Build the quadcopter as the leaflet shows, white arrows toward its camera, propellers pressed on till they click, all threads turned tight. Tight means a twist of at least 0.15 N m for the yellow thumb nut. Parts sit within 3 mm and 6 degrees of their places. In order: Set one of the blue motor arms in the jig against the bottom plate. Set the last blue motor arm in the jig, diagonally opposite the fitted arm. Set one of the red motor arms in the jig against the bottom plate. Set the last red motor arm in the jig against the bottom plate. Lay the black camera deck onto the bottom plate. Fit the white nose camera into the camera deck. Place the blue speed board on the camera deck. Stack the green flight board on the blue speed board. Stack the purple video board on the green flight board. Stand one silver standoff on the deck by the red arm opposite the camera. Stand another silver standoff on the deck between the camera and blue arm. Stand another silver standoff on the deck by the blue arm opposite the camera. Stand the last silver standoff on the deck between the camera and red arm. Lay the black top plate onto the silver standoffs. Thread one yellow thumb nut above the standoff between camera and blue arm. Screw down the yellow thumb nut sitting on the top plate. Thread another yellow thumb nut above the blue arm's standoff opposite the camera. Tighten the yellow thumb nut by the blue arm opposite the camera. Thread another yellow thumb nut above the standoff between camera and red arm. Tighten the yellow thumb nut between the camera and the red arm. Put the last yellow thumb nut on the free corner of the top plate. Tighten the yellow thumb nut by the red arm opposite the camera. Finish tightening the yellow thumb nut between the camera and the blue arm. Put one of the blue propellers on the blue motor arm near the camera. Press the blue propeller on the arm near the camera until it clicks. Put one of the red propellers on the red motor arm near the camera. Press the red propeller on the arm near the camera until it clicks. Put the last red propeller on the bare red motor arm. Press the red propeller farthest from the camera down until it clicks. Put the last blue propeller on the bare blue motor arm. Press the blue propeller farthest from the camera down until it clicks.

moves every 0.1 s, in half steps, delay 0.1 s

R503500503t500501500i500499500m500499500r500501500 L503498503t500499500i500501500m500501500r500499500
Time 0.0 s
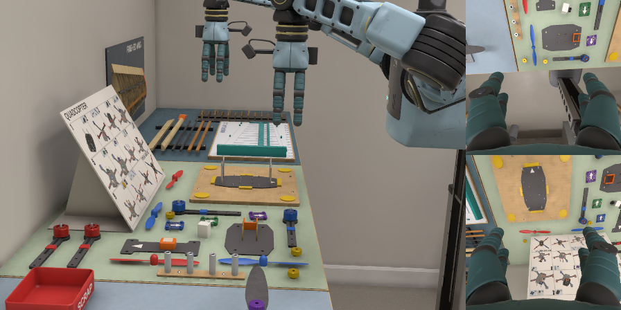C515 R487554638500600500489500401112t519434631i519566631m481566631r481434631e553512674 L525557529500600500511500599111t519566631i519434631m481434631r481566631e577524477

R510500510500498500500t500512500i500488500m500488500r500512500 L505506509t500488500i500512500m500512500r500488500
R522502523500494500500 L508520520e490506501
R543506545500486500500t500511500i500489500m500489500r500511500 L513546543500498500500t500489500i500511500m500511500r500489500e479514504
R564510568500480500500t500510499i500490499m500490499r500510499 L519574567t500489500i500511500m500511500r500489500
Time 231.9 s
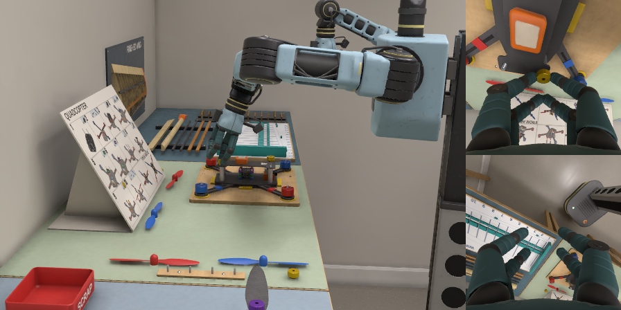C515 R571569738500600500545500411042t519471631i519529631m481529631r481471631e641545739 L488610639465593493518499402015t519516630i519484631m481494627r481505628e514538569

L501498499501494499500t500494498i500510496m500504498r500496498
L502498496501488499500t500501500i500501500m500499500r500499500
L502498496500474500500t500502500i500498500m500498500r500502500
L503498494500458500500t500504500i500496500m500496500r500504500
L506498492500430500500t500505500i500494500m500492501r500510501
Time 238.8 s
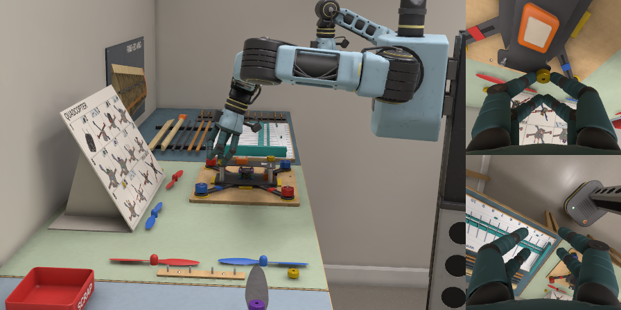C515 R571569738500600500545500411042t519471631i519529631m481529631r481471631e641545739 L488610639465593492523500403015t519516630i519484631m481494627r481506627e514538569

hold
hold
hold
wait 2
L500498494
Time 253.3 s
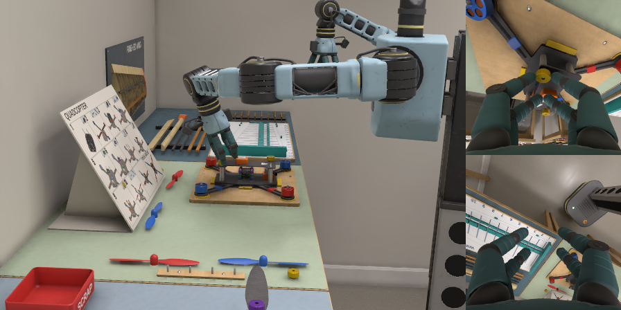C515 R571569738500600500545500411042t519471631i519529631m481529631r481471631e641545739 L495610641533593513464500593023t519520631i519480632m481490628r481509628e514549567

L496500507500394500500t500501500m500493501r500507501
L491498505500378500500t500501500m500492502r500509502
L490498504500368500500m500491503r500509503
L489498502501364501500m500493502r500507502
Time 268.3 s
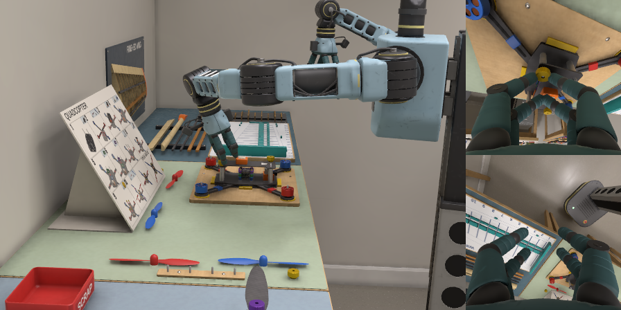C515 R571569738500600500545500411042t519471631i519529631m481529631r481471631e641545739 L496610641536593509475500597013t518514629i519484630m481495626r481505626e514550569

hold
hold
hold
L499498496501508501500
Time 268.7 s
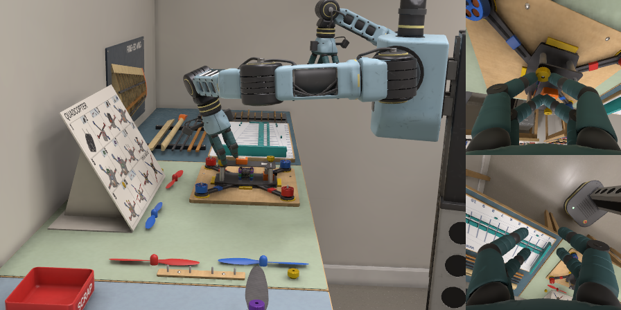C515 R571569738500600500545500411042t519471631i519529631m481529631r481471631e641545739 L496610641535593509475500597013t518514629i519484630m481495626r481505626e514550569

L499498496501522501500
L499498493501534501500
L499498493500542500500t501470482i500546462
L499498493500536500500
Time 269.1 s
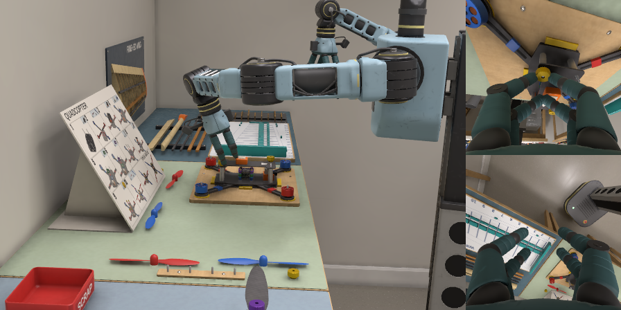C515 R571568738500600500545500411042t519471631i519529631m481529631r481471631e641545739 L496610640536593504490500599013t518514629i519484630m481495626r481505626e514550572

L499498496500524500500
L500498497501512501500
hold
hold
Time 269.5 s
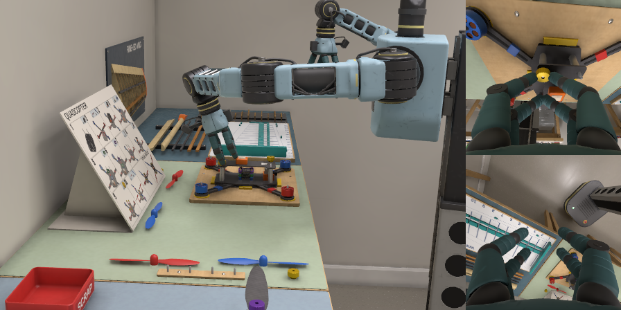C515 R571569738500600500545500411042t519471631i519529631m481529631r481471631e641545739 L496610639536593500500500600014t520514629i519484630m481495626r481505626e515550574

hold
L500498497500504500500
L500498494500526500500
L499498493500552500500
L499498490501572501500
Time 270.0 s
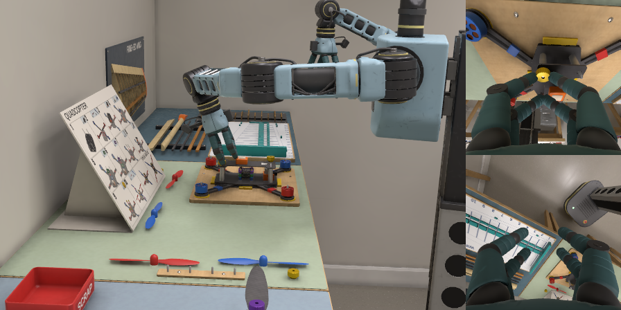C515 R571569738500600500545500411042t519471631i519529631m481529631r481471631e641546739 L496610639536593497507500600013t520514629i519484630m481495626r481505626e515550576

L499498490501580501500
L496498490501582501500
L496498490500582500500
L495498491500582500500t498470483i501546462r500467472
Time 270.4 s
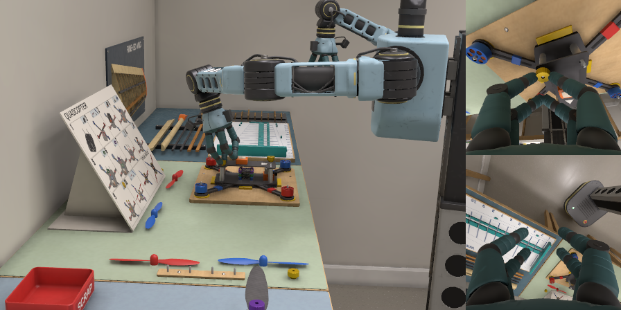C515 R571569738500600500545500411042t519471631i519529631m481529631r481471631e641545739 L495610638532593483549500587013t520514629i519484630m481495626r481505626e517549582

L495498491500582500500i501546461
L493498493500578500500
L495498494500570500500i501546462
L496498496500554500500i501546461
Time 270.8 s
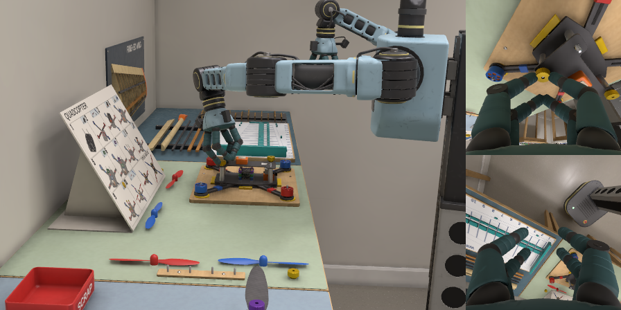C515 R571569738500600500545500411042t519471631i519529631m481529631r481471631e641545739 L494610636521593470582500557014t520514629i519484630m481495626r481505626e518548585

L497498497500540500500i501546461
L499498496501528501500i502546461
L500498497501524501500i502546461
L500498497500522500500i502546461
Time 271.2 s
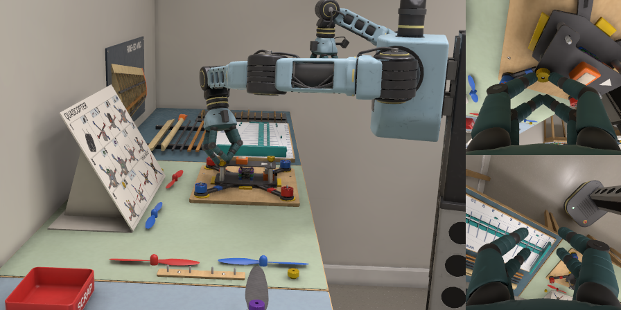C515 R571569738500600500545500411042t519471631i519529631m481529631r481471631e641545739 L493610636514593466593500538014t519515629i519484630m481495626r481505626e518547585

L500498497500522500500i502546461
L500498497i502546461
Li502546461
Li502546461
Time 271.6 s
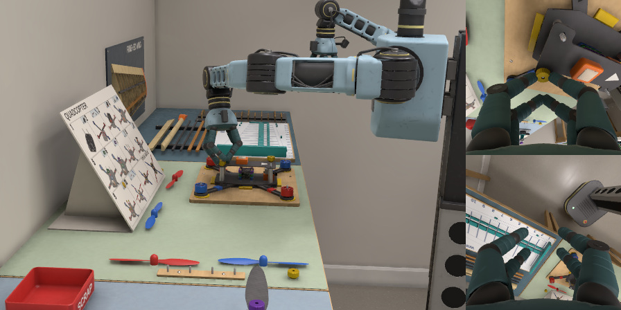C515 R571569738500600500545500411042t519471631i519529631m481529631r481471631e641546739 L493610636510593465596500528014t519514629i519484630m481495626r481505626e518547585

Li502546461
Li502546461
Li502546460
Lt499484493i502528485m500519488r500481488
L501496499t500499500i500499500m500501500r500501500
Lt500502500i500498500m500498500r500502500
L501494499t500504500i500496500m500496500r500504500
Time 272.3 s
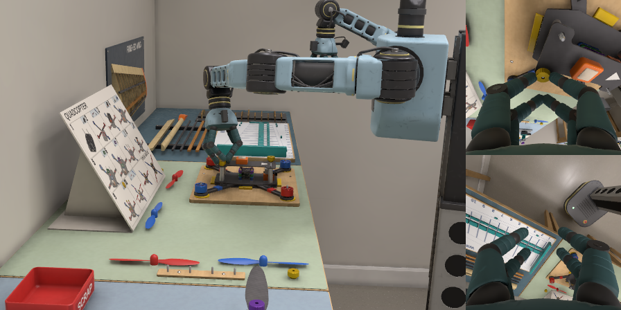C515 R571569738500600500545500411042t519471631i519529631m481529631r481471631e641545739 L493610636510593465596500528018t519516630i519482631m481494627r481507627e518546585

L502486496t500506500i500495499m500490501r500509501
L502474496t499508501i500495500m500488503r500511503
L502472496t499504501i500497500m500488503r500512503
Lm500491503r500509503
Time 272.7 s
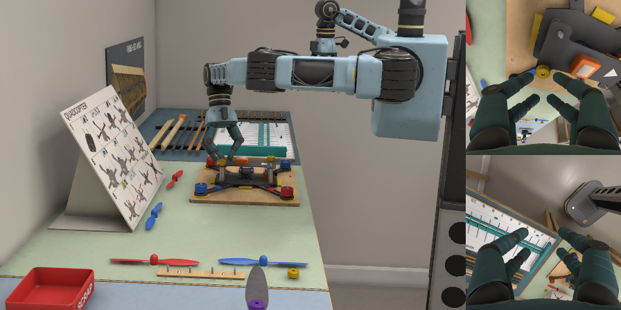C515 R571569738500600500545500411042t519471631i519529631m481529631r481471631e641545739 L493606636510593465596500527030t519523631i519477631m481482629r481518629e517545585

Lr500506502
hold
Lm500498501
hold
L503498494r500501500
L506492483500496500500m500499500
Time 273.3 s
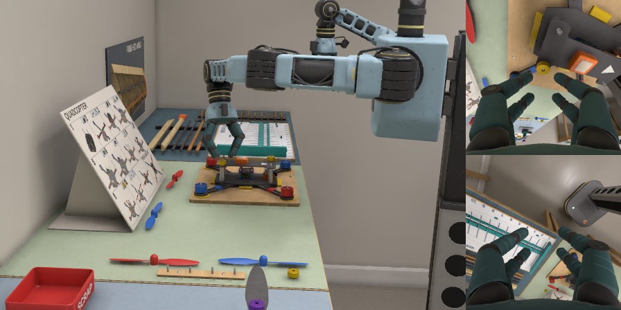C515 R571569738500600500545500411042t519471631i519529631m481529631r481471631e641545739 L493606636510593465596500527029t518523631i519477631m481478631r481522631e517544585

L509486466500486500500
L521486428501470499500e480486420
L532492391501452499500e477488376
L541502357500438500500e483492342
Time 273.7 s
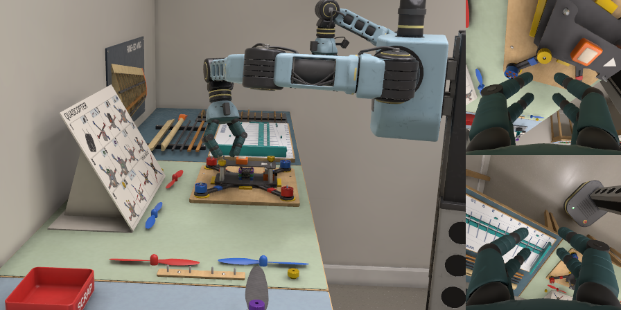C515 R571569738500600500545500411042t519471631i519529631m481529631r481471631e641546739 L495604627514593467592500540029t518523631i519477631m481477631r481523631e514543573

L549508339500430500500
L552512330499426499500
L555512328500424497500
L555514328500424497500
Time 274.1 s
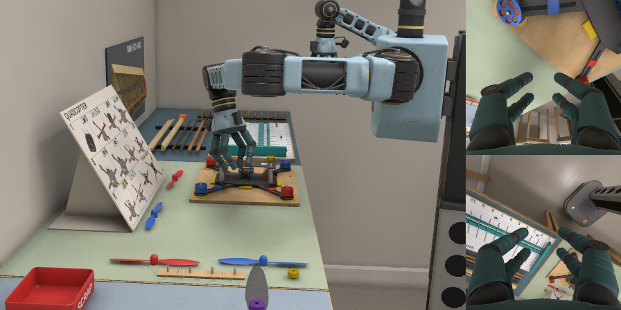C515 R571568738500600500545500411042t519471631i519529631m481529631r481471631e641546739 L503606600525594476568500573029t518523631i519477631m481477631r481523631e516543542

L555514328499424499500
L555514328497424497500
L553516326497424497500
L555516328497424497500
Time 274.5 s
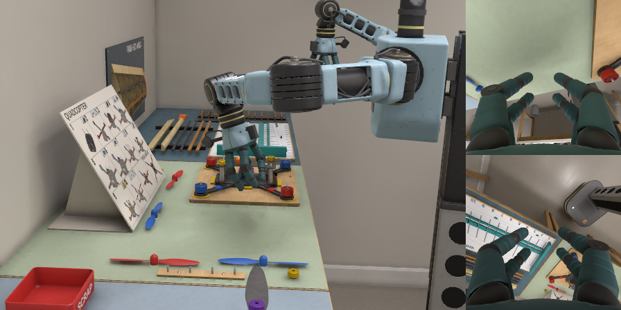C515 R571568738500600500545500411042t519471631i519529631m481529631r481471631e641546739 L513609569534594491526499597029t518523631i519477631m481477631r481523631e533545514

L555516328499424499500
L555514328499424499500
L555514328499424499500
L556514326499426499500e668506457
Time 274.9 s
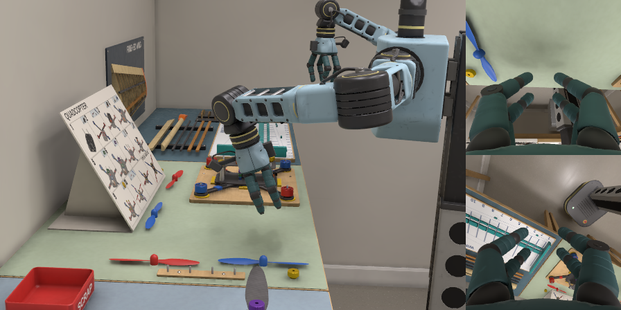C515 R571568738500600500545500411042t519471631i519529631m481529631r481471631e641546739 L520611544535594505488499599029t518523631i519477631m481477631r481523631e561546496

L556516329499426499500e658510475
L553518337499430499500
L550522352499436499500
L540524388497450497500
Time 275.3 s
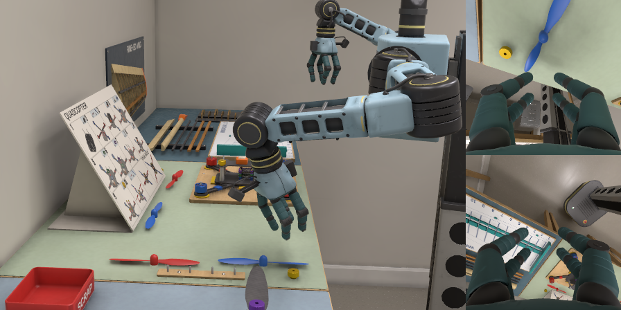C515 R571568738500600500545500411042t519471631i519529631m481529631r481471631e641545739 L528613518530593520450498586029t518523631i519477631m481477631r481523631e585547493

L528526424496468498500
L515520461497484500500
L506510483
hold
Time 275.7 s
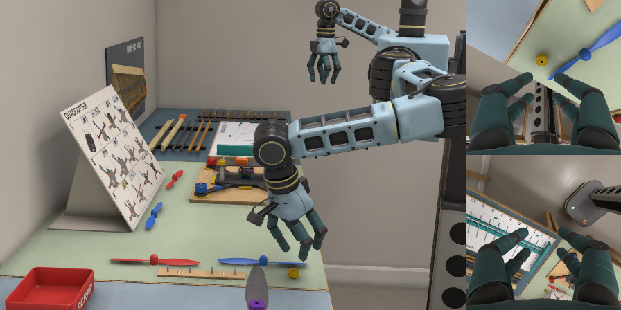C515 R571568738500600500545500411042t519471631i519529631m481529631r481471631e641545739 L531617508528593523438499578029t518523631i519477631m481477631r481523631e590547493

hold
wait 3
L500500503
hold
hold
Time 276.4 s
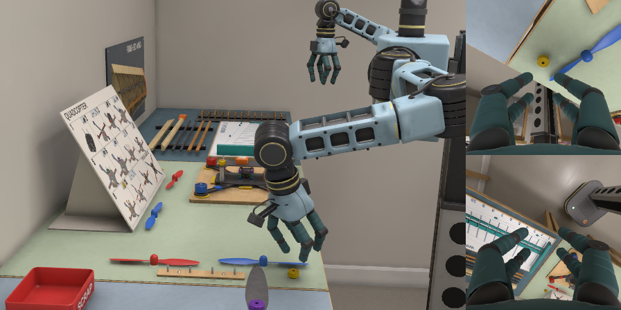C515 R571568738500600500545500411042t519471631i519529631m481529631r481471631e641545739 L531617509528593523438500578029t518523631i519477631m481477631r481523631e590547493

hold
hold
L504512499
L503526497499498499500
L503538497
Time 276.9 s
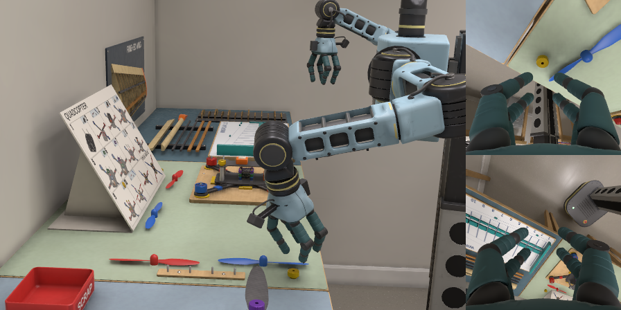C515 R571568738500600500545500411042t519471631i519529631m481529631r481471631e641545739 L531619508528593522438500578029t518523631i519477631m481477631r481523631e589547493

L503544497e489510500
L503538500e492508500
L501530499
hold
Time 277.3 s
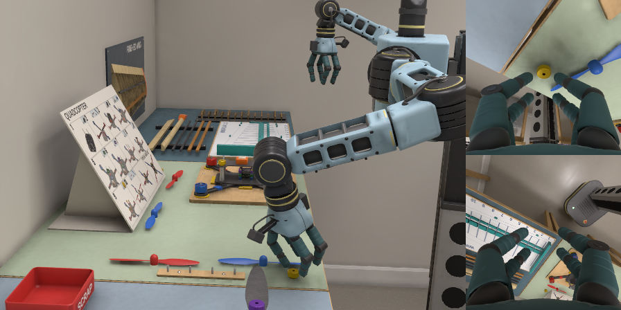C515 R571568738500600500545500411042t519471631i519529631m481529631r481471631e641545739 L531625508529593522437501578029t518523631i519477631m481477631r481523631e587548493

L503508500
hold
hold
hold
Lt500491500i500509500m500505500r500495500
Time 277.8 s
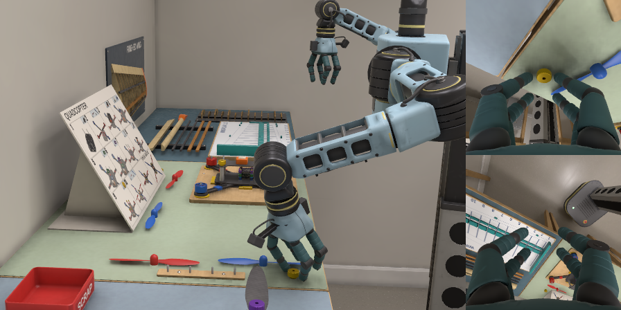C515 R571568738500600500545500411042t519471631i519529631m481529631r481471631e641545739 L531626508528593522437501578029t518523631i519477631m481477631r481523631e587548493

hold
Lt500496500i500504500m500505500
Li500499500m500505500r500495500
Lt500501500m500505500r500495500
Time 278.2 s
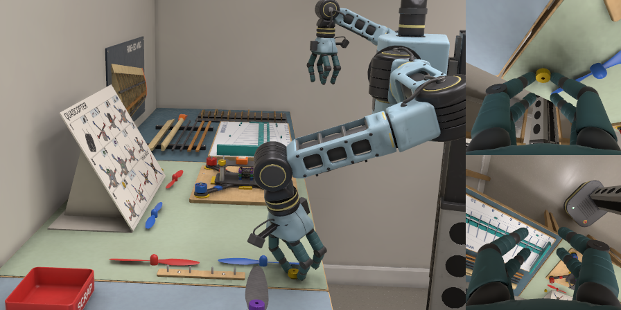C515 R571568738500600500545500411042t519471631i519529631m481529631r481471631e641545739 L531626508528593522437501578020t518518631i519481631m481482631r481518631e587548493

L500500500t500499500i500502500m500501500r500499500
Lt500494498i500510497m500507497r500493497
Lt500488496i500518494m500514494r500487494
Li500518493m500515493r500486493
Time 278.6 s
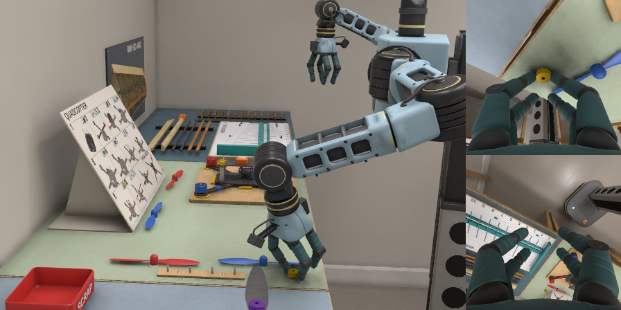C515 R571568738500600500545500411042t519471631i519529631m481529631r481471631e641545739 L531626508528593522437500578017t518516631i519483631m481489629r481511629e587548493

Lt500489496m500511495r500489495
Lt500489496i500518493
Lt500491497i500515495m500503499r500497500
Lt500495498i500509497m500498501r500502501
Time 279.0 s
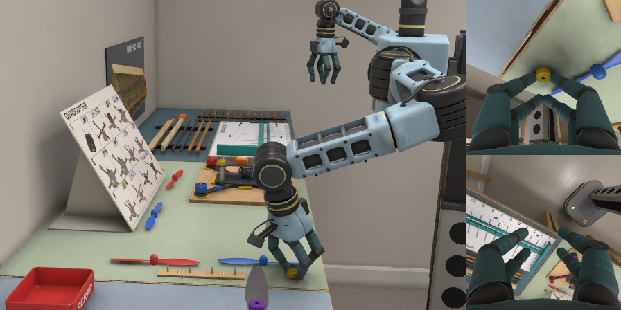C515 R571568738500600500545500411042t519471631i519529631m481529631r481471631e641545739 L531626508528593522437500578015t518516630i519484631m481494627r481506627e587548493

Lr500502501
hold
hold
L501484501
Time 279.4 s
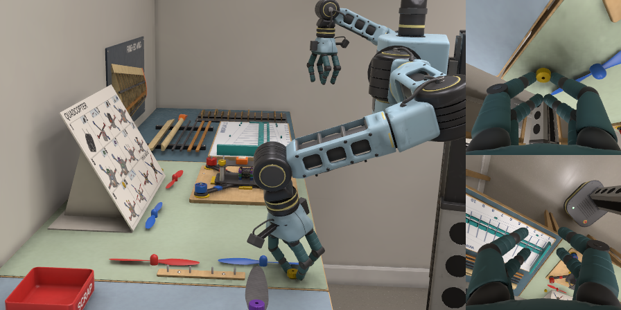C515 R571568738500600500545500411042t519471631i519529631m481529631r481471631e641545739 L531626508528593522437501578016t518516630i519483631m481492628r481508628e587548493

L498468510500498500500
L488450539500486500500
L477442574500472500500
L464448611500458500500t500493498i500510496m500501500r500499500e483506499
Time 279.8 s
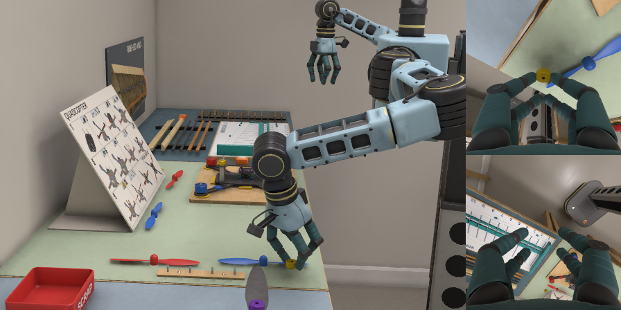C515 R571568738500600500545500411042t519471631i519529631m481529631r481471631e641545739 L529620513527593524432501574016t518516630i519483631m481492628r481508628e588547493

L455460636500448500500t500492498i500512496m500503499r500497499e466508499
L449472650501442501500t500491497i500514494m500505498r500495498e450508500
L449476656501440501500t500489497i500516494m500506498r500494498e442502500
L451480658503440500500t500488496i500518493m500507497r500493497e431500502
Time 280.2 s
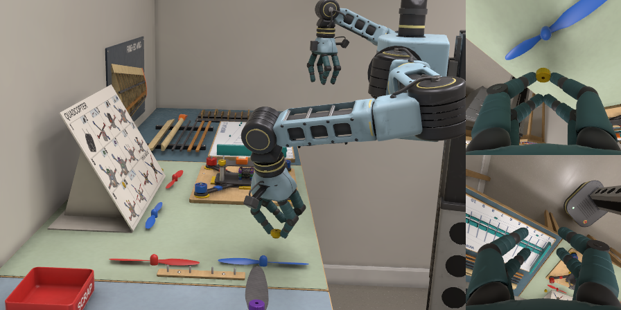C515 R571568738500600500545500411042t519471631i519529631m481529631r481471631e641545739 L521614537518594530413501550015t518516631i519484631m481494627r481507627e581548493

L457480661503440500500t500487495i500520492m500508496r500491496
L465480665503438500500m500508496
L472480666501438501500r500492496
L484480669503438500500t500488495
